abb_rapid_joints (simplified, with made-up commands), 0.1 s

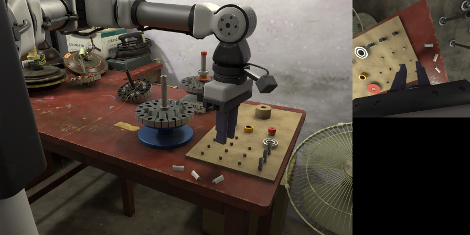R joints -22 91 93 123 90 87 11, 549 -257 75, 0 1 -100, -92 39 1, 22. Torso joints 592. Base. Camera 9 -319 354, 87 28 -41, 30 -95 -1
MoveAbsJ [-21.6,91.4,93.1,123.3,90.3,87.3,11.2], v10, fine, tool0;
g_MoveTo 22.4;
Set_torso [592.5];
Set_base [0.0,0.0,0.0];

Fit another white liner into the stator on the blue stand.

MoveAbsJ [-13.7,90.2,94.3,118.0,91.8,86.1,2.0], v400, fine, tool0;
